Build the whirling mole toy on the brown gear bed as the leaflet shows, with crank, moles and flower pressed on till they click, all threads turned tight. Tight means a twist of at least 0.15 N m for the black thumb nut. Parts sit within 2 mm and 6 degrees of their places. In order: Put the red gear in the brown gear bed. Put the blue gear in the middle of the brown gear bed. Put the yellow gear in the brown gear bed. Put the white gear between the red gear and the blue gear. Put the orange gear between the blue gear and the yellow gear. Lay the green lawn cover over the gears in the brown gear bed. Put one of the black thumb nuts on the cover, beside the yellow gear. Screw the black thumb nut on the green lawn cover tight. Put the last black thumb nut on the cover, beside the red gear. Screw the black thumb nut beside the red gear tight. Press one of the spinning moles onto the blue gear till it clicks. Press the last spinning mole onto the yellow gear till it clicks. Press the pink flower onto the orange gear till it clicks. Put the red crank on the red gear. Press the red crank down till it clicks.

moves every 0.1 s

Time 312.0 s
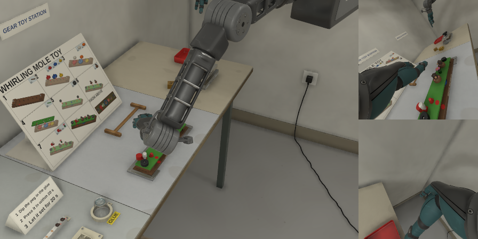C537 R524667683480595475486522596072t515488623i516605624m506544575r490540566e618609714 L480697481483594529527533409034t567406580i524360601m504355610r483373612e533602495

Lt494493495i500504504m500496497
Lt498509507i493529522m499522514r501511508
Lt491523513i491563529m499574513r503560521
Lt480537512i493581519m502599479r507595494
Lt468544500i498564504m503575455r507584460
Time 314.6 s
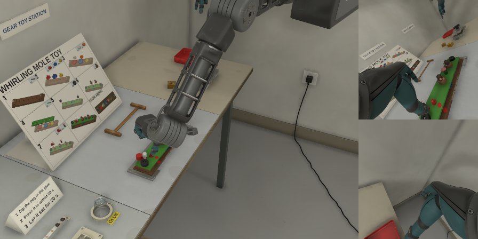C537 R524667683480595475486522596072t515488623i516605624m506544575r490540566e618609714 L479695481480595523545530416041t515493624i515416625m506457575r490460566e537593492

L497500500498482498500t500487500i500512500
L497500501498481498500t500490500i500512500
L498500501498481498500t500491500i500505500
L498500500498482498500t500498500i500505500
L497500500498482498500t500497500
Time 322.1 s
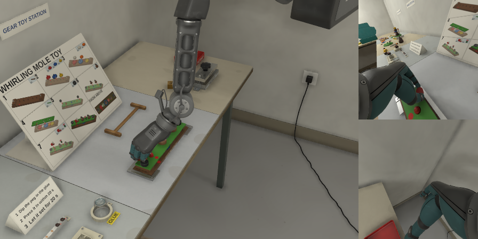C537 R524667683480595475486522596072t515488623i516605624m506544575r490540566e618610714 L471706478475594522568501574006t515468624i515437625m506456569r490460561e517581516

Lt501490497i501509497m500500497
L500496500t502485495i502514495m500500497r500499497
L501492500m500500497
L501490501500501500500t502485495i503515495m500500497r500499498
L502492501500503500500m500499498r499499498
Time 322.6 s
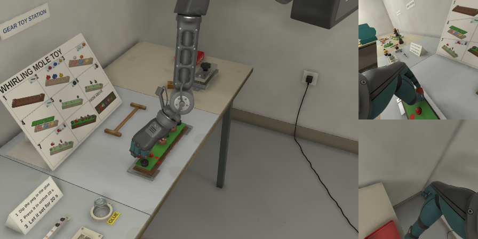C537 R524667683480595475486522596072t515488623i516605624m506544575r490540566e618610714 L471703478475594522568501573005t515467624i516438625m506456564r490459557e517578518

L505495502500504500500
L507497502501505499500
L508497503501506499500
L509498504500507500500
L512500505500508500500
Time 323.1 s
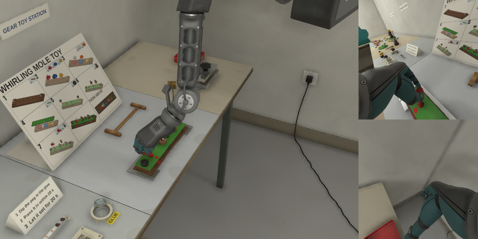C537 R524667683480595475486522596072t515488623i516605624m506544575r490540566e618610714 L475701480479594525576500565005t515467624i517438625m506455564r489458556e518576517

L514502506501509499500
L513502505501508499500
L510503503501507499500
L506505502
L503506501500502500500
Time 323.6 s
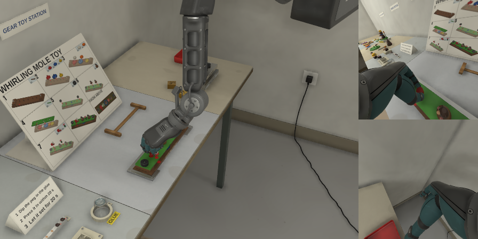C537 R524667683480595475486522596072t515488623i516605624m506544575r490540566e618610714 L481703482483594528583498556005t515467624i517438625m506455564r489458556e518577515

Lt503485495i501515495m500499499r500499500
hold
hold
hold
L500500500
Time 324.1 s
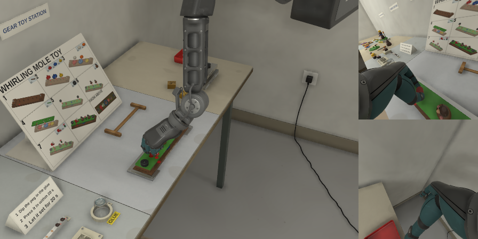C537 R524667683480595475486522596072t515488623i516605624m506544575r490540566e618610714 L481703482483594528583498556005t516467624i515438625m506454563r489457556e519578515

L500499499
L499499498
L498499498501500500500
L498500498
L499501498501500501500
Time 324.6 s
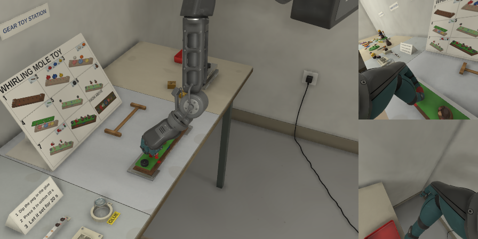C537 R524667683480595475486522596072t515488623i516605624m506544575r490540566e618610714 L480703481483594529583498556005t516467624i515438625m506454563r489457556e519578514

L499502499
L500504499
L500504500
L500504500t500485495
L500504500
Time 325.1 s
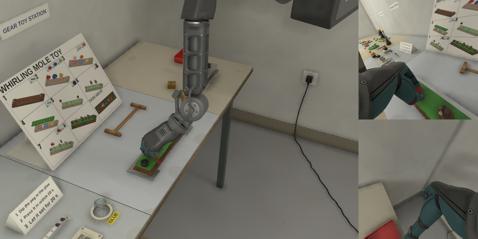C537 R524667683480595475486522596072t515488623i516605624m506544575r490540566e618610714 L480705481482594530583498556005t516467624i515438625m506454563r489457556e519579513

L500503500e499503500
Le498502502
L500501500
hold
hold
L500502500t502476490i505524490m500501501r500500501
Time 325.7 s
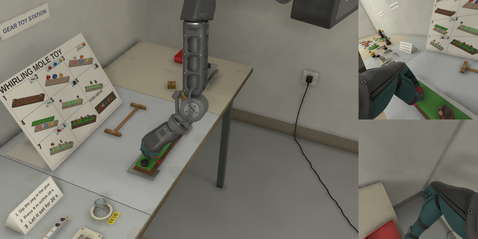C537 R524667683480595475486522596072t515488623i516605624m506544575r490540566e618609714 L480706481482594529583498556005t516467624i515438625m506454563r489457556e519580513

L500504500t504463481i507536481
L501505501t505462480i504537479
L500505502t510465482r500500499
L503507500t515466482m500500499
L505509499t517464481
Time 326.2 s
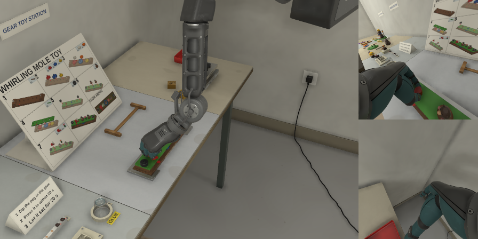C537 R524667683480595475486522596072t515488623i516605624m506544575r490540566e618609714 L480706482482594530583499555002t507464623i517440625m506455563r489457556e519581513

L506511500t517463480i506535480
L506512502t510463481
L506514503
L507516503
L502501501500500499500
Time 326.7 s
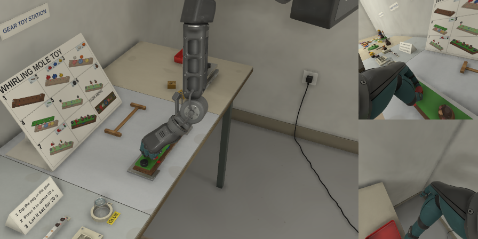C537 R524667683480595475486523596072t515488623i516605624m506544575r490540566e618609714 L480707481481594529583499555003t512466623i517440624m506455563r489457556e519581512

hold
L502504501
hold
hold
hold
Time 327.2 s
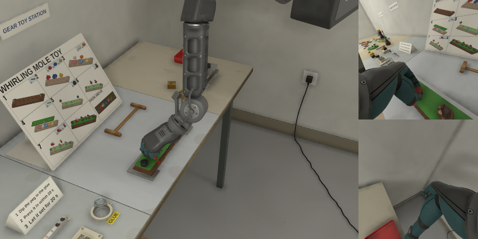C537 R524667683480595475486522596072t515488623i516605624m506544575r490540566e618609714 L480706481482594529583499555003t510465623i517440624m506455562r489457556e519581512

L502502499500499499500
L502501499
L503501498
L503503498
L503505499
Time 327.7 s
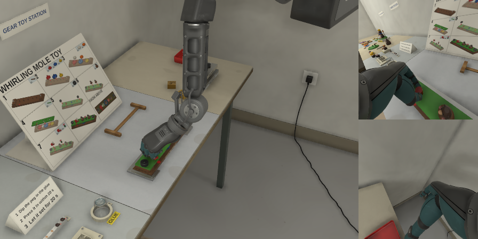C537 R524667683480595475486522596072t515488623i516605624m506544575r490540566e618609714 L480706481482594529583498556003t510466623i517440624m506455562r489457556e519581513

L504506500t511462480
L505508500
L505510501
L506512502t509462480
L506514502
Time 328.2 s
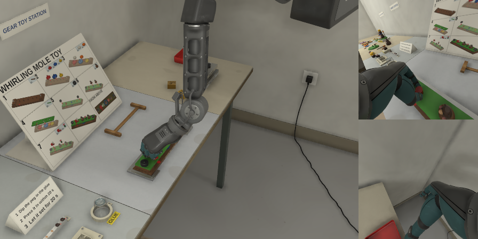C537 R524667683480595475486523596072t515488623i516605624m506544575r490540566e618609714 L480707481482594529583499556003t512466623i517440624m506455562r489457556e520581512

L507516503
L508518504
L503502502500500500500
L503502501
hold
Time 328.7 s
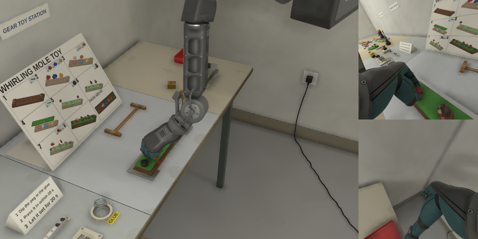C537 R524668683480595475486522596072t515488623i516605624m506544575r490540566e618610714 L480706481482594529583499555003t511465623i517440624m506455562r489457556e520581512

hold
hold
L503503500500500499500
Lt509464483i506534482
L502502499t504482494i502518493
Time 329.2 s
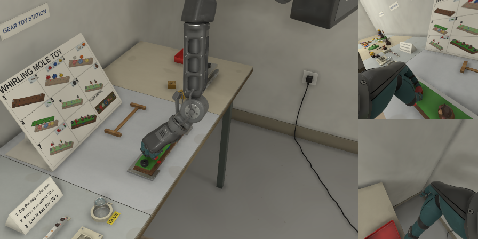C537 R524667683480595475486522596072t515488623i516605624m506544575r490540566e618609714 L480706481482594529583499555003t511466623i517440625m506455562r489457556e520581512

L502499499t500501500i500499500
L502498499t500502500i500498500
Lt500503499i501496500
Lt501507500i500494500m500501503r500501503
Lt503507500i499493500m500501507r500501505
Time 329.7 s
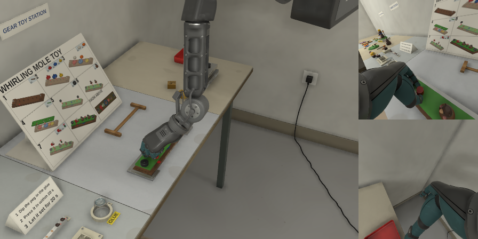C537 R524667683480595475486522596072t515488623i516605624m506544575r490540566e618609714 L481706481482594529583498556012t511472623i516434625m506456564r489458557e520580512

L500495500t503505501i499496500m500502507r500501506
L500487500i499500500m500500506r500501506
L499484500500503501500t502500501m500500505r500501505
L499487500500508502500m500499504
L500492499500513503500
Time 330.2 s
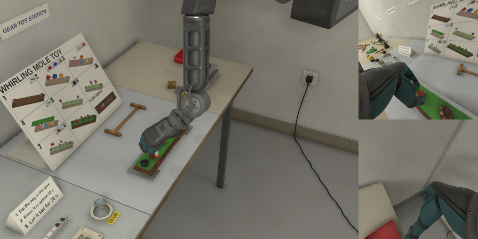C537 R524667683480595475486522596072t515488623i516605624m506544575r490540566e618609714 L481700481483594530587500549015t515475624i515432625m507457573r490459565e519577514

L500495499500516504500r501500501
L500496499500517505500
L499497499500517505500
L499497499500517505500e501510495
L500496499500518505500
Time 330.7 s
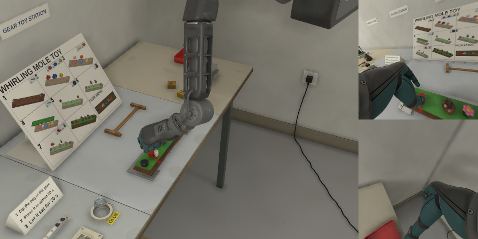C537 R524667683480595475486523596072t515488623i516605624m506544575r490540566e618609714 L481698481486593535598508520015t515475624i515432625m507456574r490459566e520581511

L500496500500518505500
L499496499499517505500t500501500i500499500
L499497499499517505500
L499496500500518504500
L500496500500518504500
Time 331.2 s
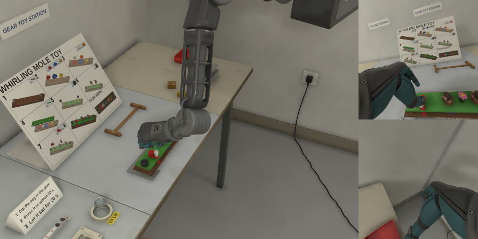C537 R524667683480595475486523596072t515488623i516605624m506544575r490540566e618609714 L481696481491592538598515487017t515475624i515431625m507456574r490459566e522586507

L499496499500517505500
L499497499500517505500
L499497499500517505500
L499496499500517505500
L499496499500517504500
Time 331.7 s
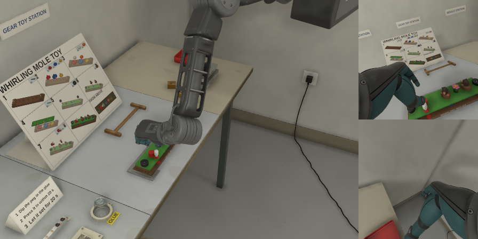C537 R524667683480595475486523596072t515488623i516605624m506544575r490540566e618609714 L481694480495591540587523457017t515476624i515431625m507456574r490459566e525591503

L499498499500517504500
L499501499500517505500
L499503500500518505500
L499504500500518505500
L499505500500516504500
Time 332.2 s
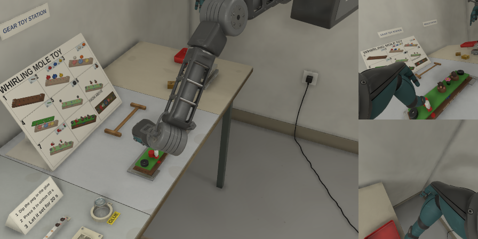C537 R524667683480595475486522596072t515488623i516605624m506544575r490540566e618609714 L480695480501591541567529432017t515476624i515431625m507456574r490459566e531601497

L499506500500513504500
L500505500499509503500
L500503499
hold
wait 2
Lt506498500i500496501m500500502
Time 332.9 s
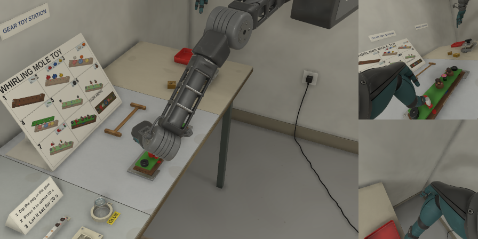C537 R524667683480595475486522596072t515488623i516605624m506544575r490540566e618609714 L480696480503592540558531425017t515476624i515431625m507456574r490459566e535608494

Lt530485497i499475500m499498518r499501509
Lt548464484i503449490m496466548r498489537
Lt545447468i508441478m495413541r494445553
Lt518439457i509458479m499396508r493402526
Lt495453463i508478485m502423480r494412498
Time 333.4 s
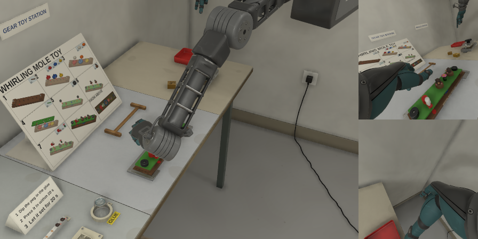C537 R524667683480595475486522596072t515488623i516605624m506544575r490540566e618609714 L480696480503592540559531425035t572424595i522369608m502379624r485409622e534608494

Lt487474481i505491492m503478487r498451481
Lt491492495i501499499m501499499
Lt497507506i494523517m499524514r500505503
Lt492522512i490558527m499572511r502551517
Lt482536511i494581519m501596477r506590495
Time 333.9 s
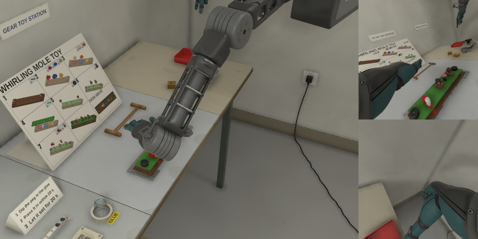C537 R524667683480595475486522596072t515488623i516605624m506544575r490540566e618609714 L480696480503592540559531425008t556406583i519384619m503382623r483375612e534608494

Lt470545500i498564506m503573456r507586458
Lt472537493i500534497m502532456r504548448
Lt482523495i500510498m501506480r501511467
Lt491510498i500504499m500502493
Lt496504498i500504499r500500497
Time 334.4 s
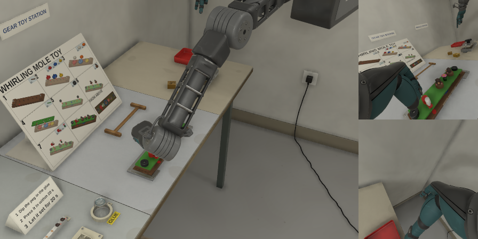C537 R524667683480595475486522596072t515488623i516605624m506544575r490540566e618609714 L480696480503592540559531425000t523454582i517448626m506456576r490460568e535608494

L500503501i500504499
L499509501501500500500i500504499m500500499
L499513501i500502500
L500514501
L499510501
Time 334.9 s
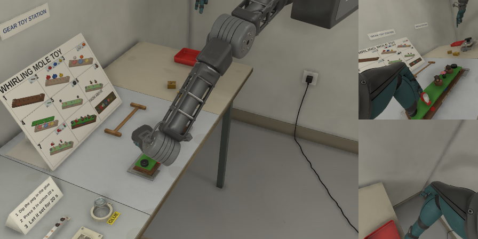C537 R525667683480595475486522596072t515488623i516605624m506544575r490540566e618609714 L480701480503591541559531425000t521456580i517453624m506456574r490460566e537614493

hold
hold
hold
hold
L500502500
L500504500
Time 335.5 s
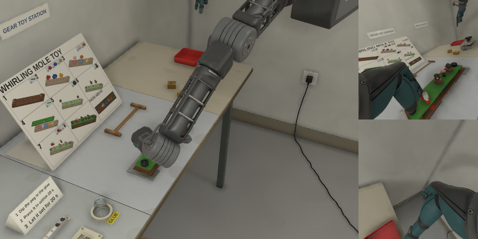C537 R524667683480595475486522596072t515488623i516605624m506544575r490540566e618609714 L480702480503591540559531425000t521456580i517454624m506456574r490460566e538616493

L501505501
L501505501
L501504501
L502506501
L503508502i500498501
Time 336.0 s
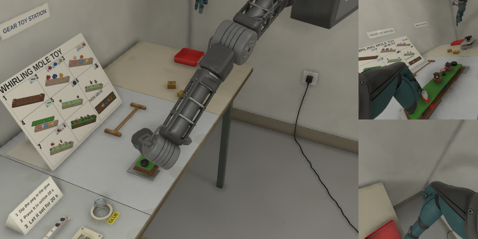C537 R524667683480595475486523596072t515488623i516605624m506544575r490540566e618609714 L480704480502591541558532425000t521456580i517454624m506456574r490460566e539618494

L504510502
L505512503i499497501
L506513504i499497501
L506514504
L506516504
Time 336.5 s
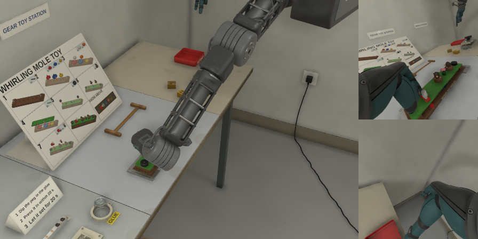C537 R524668683480595475486523596072t515488623i516605624m506544575r490540566e618609714 L480704480502591541558533425000t521456580i517453624m506456574r490460566e539619494

L507518505
L502501502i499497501
hold
L501502503500500500500
Li499500500
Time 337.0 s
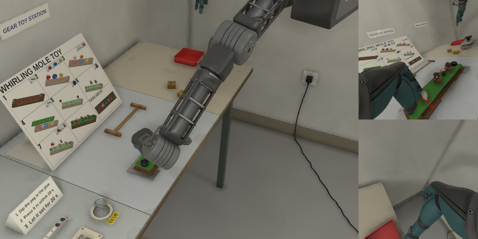C537 R524668683480595475486523596072t515488623i516605624m506544575r490540566e618610714 L480704481502591541558532425000t521456580i517451625m506456574r490460566e539618494

Li499500500
Li500501500
L501501500500500499500
L501498499
L500497499
hold
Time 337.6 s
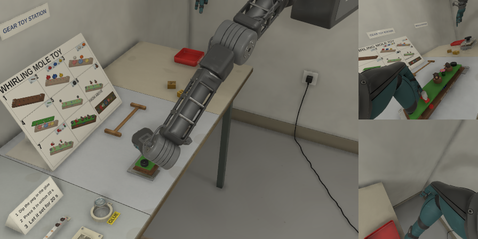C537 R525667683480595475486522596072t515488623i516605624m506544575r490540566e618609714 L480703481503591541558532425000t521456580i517452625m506456574r490460566e539618494

L499494500
L500485500
L501474500
L501465501
L500462502
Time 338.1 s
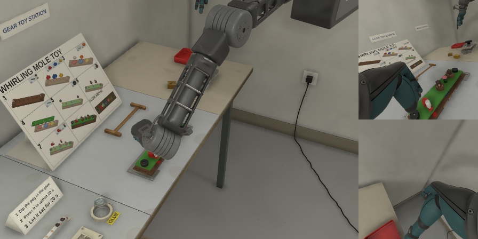C537 R524667683480595475486523596072t515488623i516605624m506544575r490540566e618609714 L480693481503591541558532425000t521456580i517452625m506456574r490460566e533604495

L500463501501500500500
L501468501
L501474501501500499500
L500483501
L499492501
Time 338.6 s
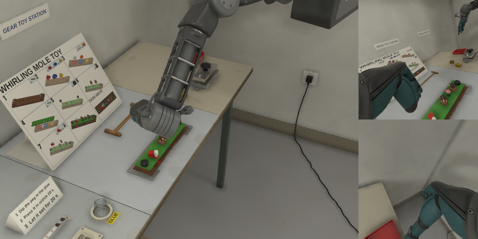C537 R524667683480595475486522596072t515488623i516605624m506544575r490540566e618609714 L480678481503591541559532426000t521456580i517452625m506456574r490460566e525592503

hold
hold
hold
Lt500499502i500497501
Lt499502518i498483504
Lt497519538i497463503
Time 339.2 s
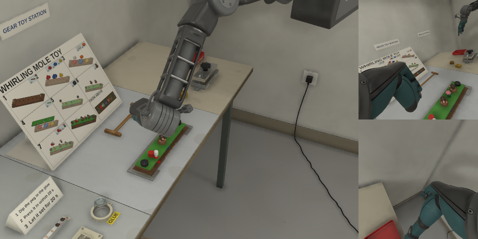C537 R524667683480595475486522596072t515488623i516605624m506544575r490540566e618609714 L480677482503591542559532426000t520456591i516442627m506456574r490460566e525592503

Lt495542541i498452499
Lt496552525i500459496
hold
Lt499520497
hold
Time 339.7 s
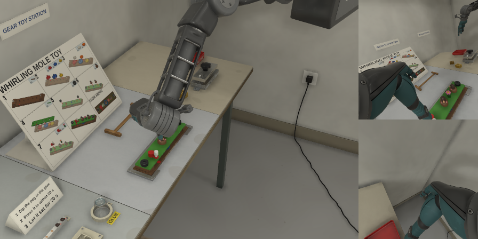C537 R524667683480595475486522596072t515488623i516605624m506544575r490540566e618609714 L480677482503591542559532426069t515510624i515396624m506456574r490460566e525592503

hold
hold
hold
hold
hold
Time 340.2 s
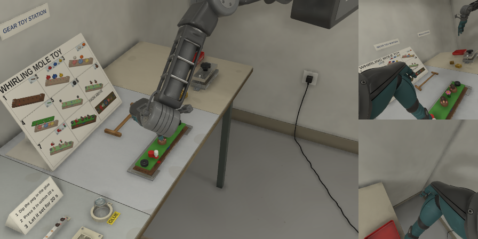C537 R524667683480595475486522596072t515488623i516605624m506544575r490540566e618609714 L480677482503591542559532426071t515512623i515396624m506456574r490460566e525592503

hold
hold
hold
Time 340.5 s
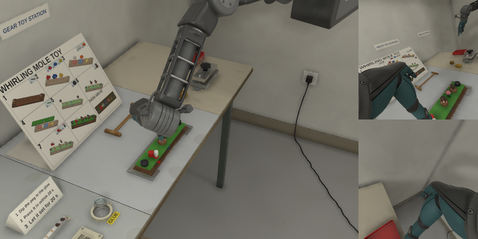C537 R524667683480595475486522596072t515488623i516605624m506544575r490540566e618609714 L480677482503591542559532426071t515512623i515396624m506456574r490460566e525592503

hold
hold
hold
hold
hold
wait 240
done
